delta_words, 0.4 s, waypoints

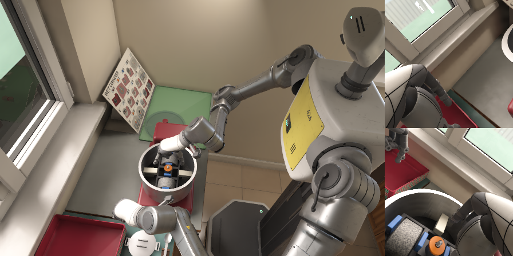R -29 877 558, -2 100 -4, -100 -1 5, 66, tips 9 -7 134, 17 104 136, 7 47 80, -11 43 71. L -158 899 346, -15 98 8, 88 17 -44, 19, tips 15 -26 134, 16 -76 135, 7 -46 80, -11 -44 71. Base. Camera 1101, 6 76 65, 100 -8 0

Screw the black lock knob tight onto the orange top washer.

R left 5 up 39 away 83 close 20t503516500i500490499m500500499r500500499 L right 0 tipaway 0 open 1t500501500i500500500m500500499r500500500 B500500500
